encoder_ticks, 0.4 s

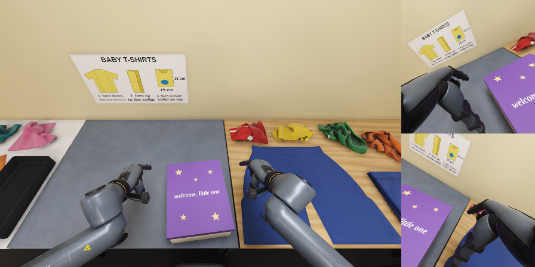R joints -19 41 -30 135 -1 -56 50, 421 -170 218, 11 19 -98, 99 2 11, 71, tips 17 -13 122, 29 105 124, 6 44 75, -13 41 67. L joints -19 59 -36 137 -11 -56 80, 402 196 219, 14 -18 -97, -98 -17 -11, 71, tips 17 13 122, 29 -105 124, 6 -43 75, -13 -40 67. Torso joints 827. Base. Head 0 49. Camera 128 0 799, 66 0 -75, 0 -100 0
1828,2516,1706,3580,2039,1414,2618,71,17,-13,122,29,105,124,6,44,75,-13,41,67,1834,2715,1633,3609,1923,1413,2962,71,17,13,122,29,-105,124,6,-43,75,-13,-40,67,827,0,0,2048,2049,2602

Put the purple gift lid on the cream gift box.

1748,2594,1822,3615,2126,1512,2601,71,17,-13,122,29,105,124,6,44,75,-13,41,67,1705,2820,1787,3620,1956,1581,2984,71,17,13,122,29,-105,124,6,-43,75,-13,-40,67,826,0,0,2048,2048,2602
